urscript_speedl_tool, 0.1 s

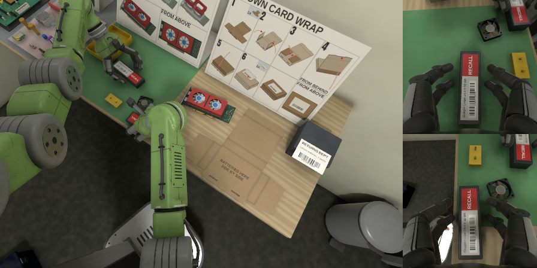R -192 690 296, -48 82 31, 55 0 84, 62, tips 18 -39 146, 18 39 146, -18 39 147, -18 -39 147. L -256 690 499, 41 84 -36, -65 0 -76, 62, tips 18 39 146, 18 -39 146, -18 -39 146, -18 39 146. Base. Camera 717, 2 94 35, 100 -2 0

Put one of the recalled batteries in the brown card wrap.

speedl(in_tool([0.000, 0.000, 0.000, 0.00, 0.00, 0.00]), a=5) # right
rq_move(133) # right
set_thumb([0.000, 0.010, 0.000]) # right
set_index([0.000, -0.017, 0.000]) # right
set_middle([0.000, -0.015, 0.000]) # right
set_ring([0.000, 0.021, 0.003]) # right
speedl(in_tool([0.000, 0.000, 0.000, 0.00, 0.00, 0.00]), a=5) # left
rq_move(132) # left
set_thumb([0.000, -0.014, 0.002]) # left
set_index([0.000, 0.016, 0.000]) # left
set_middle([0.000, 0.016, 0.000]) # left
set_ring([0.000, -0.016, 0.000]) # left
set_base([0.000, 0.000, 0.00])
